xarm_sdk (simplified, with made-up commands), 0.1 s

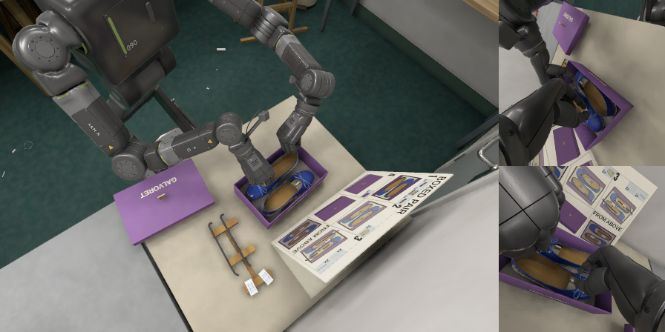R 538 -43 87, 9 16 -98, 95 -29 4, 4, tips 15 34 125, 15 60 126, 6 45 67, -10 40 60, -22 40 54. L 561 77 126, 38 -1 -92, 41 89 17, 0, tips 15 -37 125, 16 -56 126, 6 -43 74, -10 -40 66, -21 -39 59. Base. Camera 688 -354 902, -24 35 -91, 81 59 1
right.set_servo_cartesian([537.7, -42.6, 86.8, 177.9, -10.5, 73.2])
right.set_gripper_position(32)
right.move_thumb(15.1, 33.8, 124.6)
right.move_index(15.5, 59.9, 126.1)
right.move_middle(6.3, 45.1, 67.4)
right.move_ring(-10.1, 40.2, 60.5)
right.move_little(-21.8, 40.4, 54.0)
left.set_servo_cartesian([561.3, 76.9, 125.6, 169.8, 20.3, 151.6])
left.set_gripper_position(0)
left.move_thumb(15.5, -36.8, 124.7)
left.move_index(16.0, -56.1, 125.6)
left.move_middle(6.5, -43.4, 74.0)
left.move_ring(-9.9, -40.1, 66.4)
left.move_little(-21.3, -39.1, 59.4)
base.move(0.0, 0.0, 0.0)

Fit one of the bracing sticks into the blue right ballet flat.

right.set_servo_cartesian([537.7, -42.6, 116.7, 177.9, -10.4, 73.3])
right.set_gripper_position(23)
right.move_thumb(14.7, 34.2, 124.6)
right.move_index(15.5, 59.3, 125.0)
right.move_middle(6.3, 43.0, 72.4)
right.move_ring(-9.3, 38.6, 62.9)
right.move_little(-21.1, 39.1, 57.4)
left.move_thumb(15.3, -36.2, 124.9)
left.move_index(15.9, -56.2, 125.7)
left.move_middle(6.5, -44.1, 74.0)
left.move_ring(-10.0, -40.5, 66.2)
left.move_little(-20.6, -39.1, 59.4)
base.move(0.0, -0.2, 0.0)
